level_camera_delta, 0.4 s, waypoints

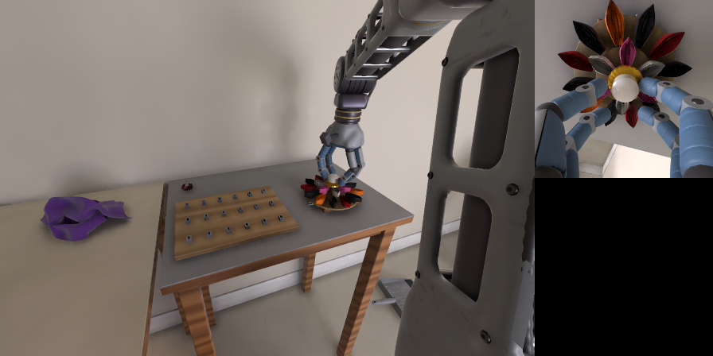R 193 275 532, 0 100 1, -66 0 75, 33, tips 19 -25 147, 18 24 147, -18 24 147, -18 -24 146. Base. Head -19 28. Camera 344, 0 47 88, 100 0 0

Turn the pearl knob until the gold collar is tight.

R487499507501396499501t500500499i500500500m500500500r500500500 B500500500
